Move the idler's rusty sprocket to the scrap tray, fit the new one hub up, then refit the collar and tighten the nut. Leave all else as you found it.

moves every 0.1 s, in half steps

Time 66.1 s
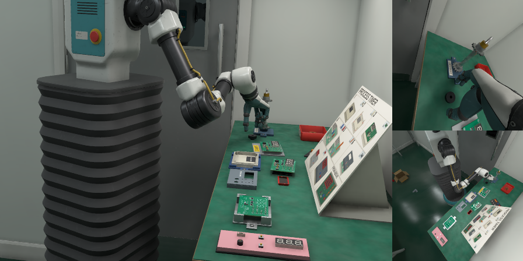C515 R560608681500600500563500578068t515505624i524588625m506589625r490540566l479539559e509574591

R500518500t500511500i500490500m500490500
R502538498t500513500i500487500m500488500
R502546498t500512500i500488500m500488500
R500536500t500510500i500488500m500488500
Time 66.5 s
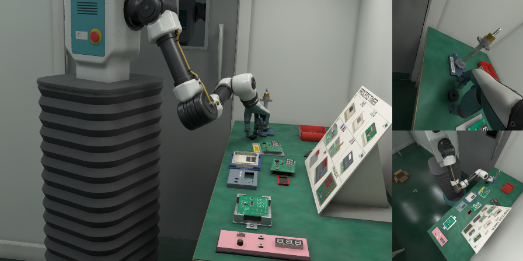C515 R560613680500600500563500578045t515517624i524577625m506578625r490540566l479539559e507576591

R500518502t500509500i500488500m500488500
Rt500509500i500488500m500488500
Rt500509500i500489500m500489500
R498498502t500504500i500497500m500495500
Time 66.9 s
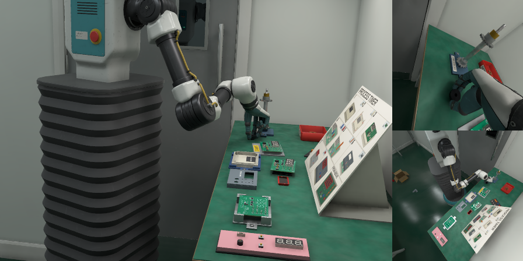C515 R560616680500600500563500578025t515524625i524564626m506564626r490540566l479539559e505576592

Rt500506498i499498499m500498498r500500499
Rt501515496i498495498m500495497r500500497l500500498
Rt502522493i498491496m500491495l501500497
Rt502520494r500500497
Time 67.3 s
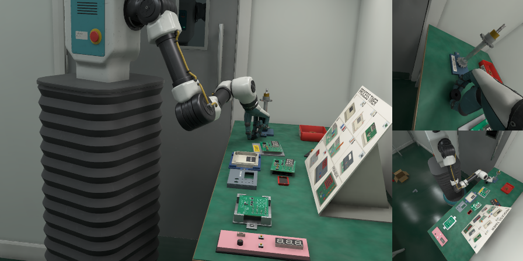C515 R560616680500600500563500578023t516526624i523564625m506565625r490540563l479539557e505577592

R498496502t501521494i499489497m499489496r500500497l501501497
R498490502r500500497
R500482502r500500497l500500498
R500470502m500489496r500500497l500500498
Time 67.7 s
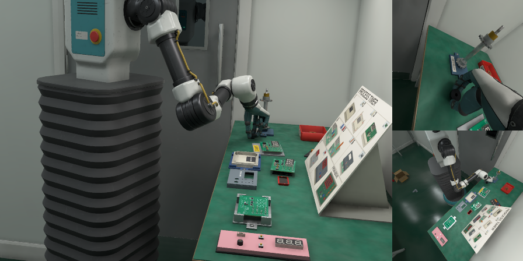C515 R560614680500600500563500578022t515526624i524563625m505564625r490540560l479539554e506576592

R500458502500500498500
R498434502506500493500
R497410504511500486500r500501498l500501498
R499394506517500477500
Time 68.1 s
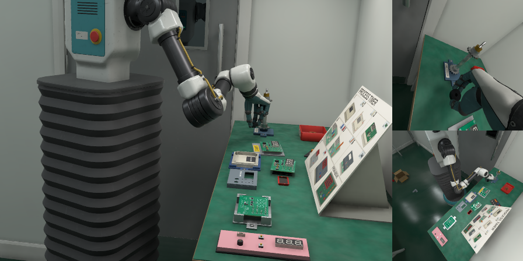C515 R560604680504600503563495578022t515526624i524563625m506564625r491540558l479540553e510572588

R500388512520500471500
R504388521521500470500r499501499l500501499
R510390531517500477500
R522396543506500493500
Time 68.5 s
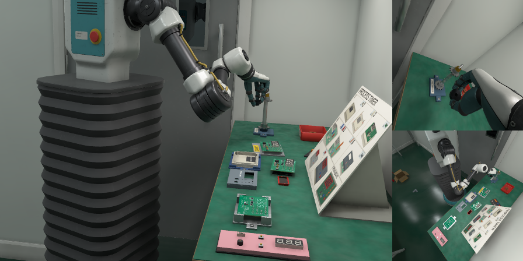C515 R562583684522596516560474576022t515526624i524563625m506564625r490541556l478541551e516567584

R531402555494500509500r500502499l500501500
R536420565486500520500
R535438566483500523500
R536456571481500525500
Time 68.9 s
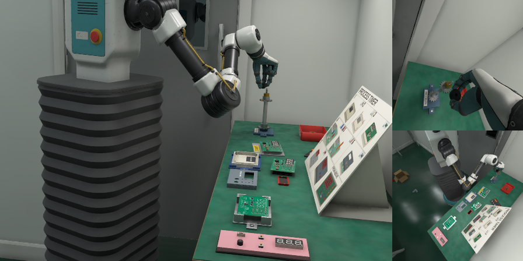C515 R569567696511599508562487577022t515526624i524563625m506564625r490543556l478542551e524569608

R541474578483500523500
R536492575486500520500
R521504547492500511500
R507506516
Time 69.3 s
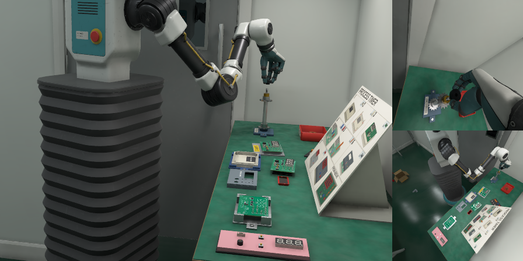C515 R575566707499600500563501578022t515526624i524563625m506564625r490543556l478542551e524567637

R498504498
R497500495500500498500
hold
hold
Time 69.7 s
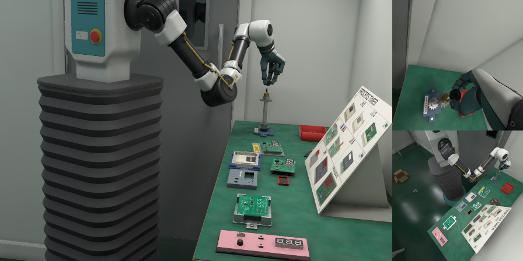C515 R575567707500600500563500578022t515526624i524563625m506564625r490543556l478542551e523567636

hold
hold
hold
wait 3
R496494499
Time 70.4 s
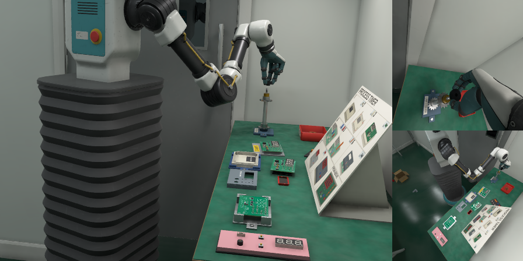C515 R575567707500600500563500578022t515526624i524563625m506564625r490543556l478542551e523567637

R494494499
hold
hold
hold
R496502499
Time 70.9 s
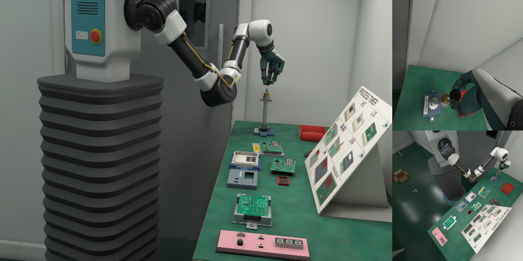C515 R574567707500600500563500578022t515526624i524563625m506564625r490543556l478542551e523567636

R494508499
R495512497
R496512499
R496514499
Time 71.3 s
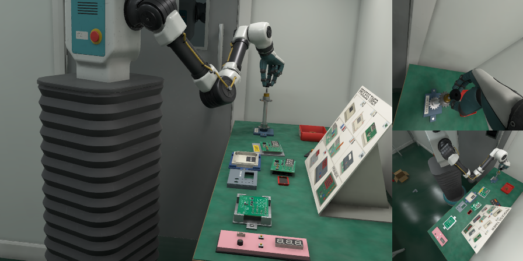C515 R574569707500600500563500578022t515526624i524563625m506564625r490543556l478542551e522568635

R496514499
hold
hold
hold
